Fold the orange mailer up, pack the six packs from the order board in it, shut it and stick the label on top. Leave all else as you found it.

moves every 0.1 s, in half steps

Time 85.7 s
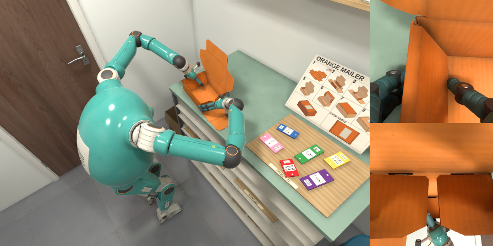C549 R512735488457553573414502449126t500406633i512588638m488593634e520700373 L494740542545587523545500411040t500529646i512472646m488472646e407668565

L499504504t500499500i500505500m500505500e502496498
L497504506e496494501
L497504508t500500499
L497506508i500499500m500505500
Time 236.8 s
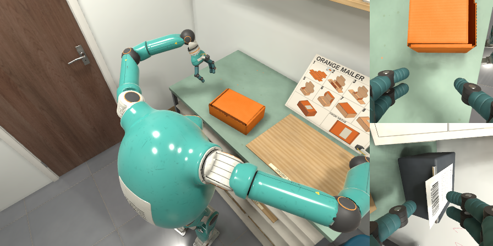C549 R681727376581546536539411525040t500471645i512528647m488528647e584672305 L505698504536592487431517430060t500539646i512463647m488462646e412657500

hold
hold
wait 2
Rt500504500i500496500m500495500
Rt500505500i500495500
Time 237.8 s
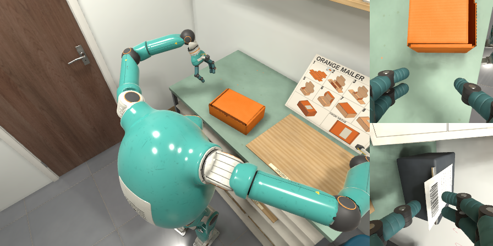C549 R681726376581546536539411525025t500478645i512521647m488520647e584672306 L505698504536592487431517430060t500539646i512463647m488462646e412657500

Rt500505500i500495500m500494500
Rt500505500i500495500m500495500
Rt500505500i500495500m500494500
Rt500505500i500495500m500494500
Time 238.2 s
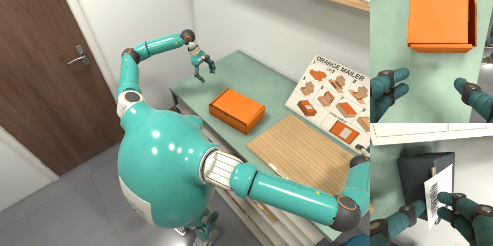C549 R681726376581546536539411525014t500484645i512515647m488514647e584672306 L505698504536592487431517430060t500539646i512463647m488462646e412657500

Rt500505500i500495500m500494500
Rt500505500i500495500m500494500
Rt500505500i500495500m500494500
Rt500505500i500495500
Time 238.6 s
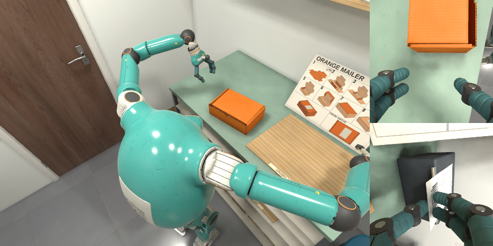C549 R681726376581546536539411525003t500489645i512510647m488508647e584672306 L506698504536592487431517430060t500539646i512463647m488462646e412657500

Rt500502500i500495500m500499499
Rt500510495i500492496m500490495
Rt500521487i500484491m500481490
Rt500530480i500477486m500475486
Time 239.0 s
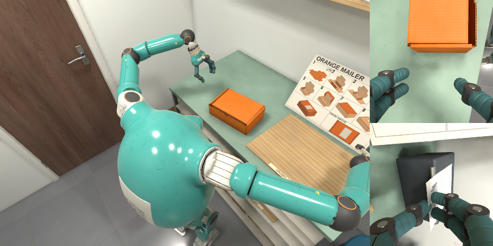C549 R681726376581546536539411525000t500492645i512507646m488506646e584672306 L505698504536592487431517430060t500539646i512463647m488462646e412657500

Rt500528481
R496496497t500527482
R491486495 L500500500
R487472492
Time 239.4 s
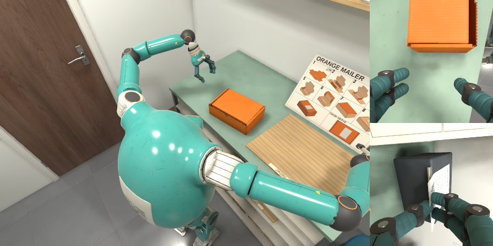C549 R681725376581546536539411525000t500494644i512506646m488505646e584671305 L506699504536592487431517430060t500539646i512463647m488462646e412657500

R482454488
R480440489498500502500
R476434487497500504500
R467430480495500507500
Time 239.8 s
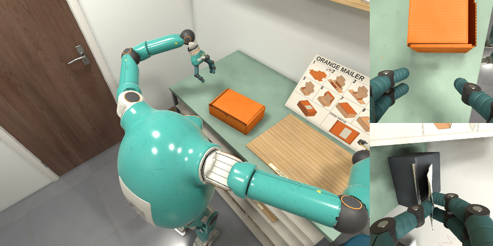C549 R676713373581547536540412526000t500495643i512506646m488505646e582660301 L505698504536592487431517430060t500539646i512463647m488462646e412657500

R454430472495500511500t500524484i500477487m500476486
R438432462494500513500
R428440457490498515500
R417448469490498515500
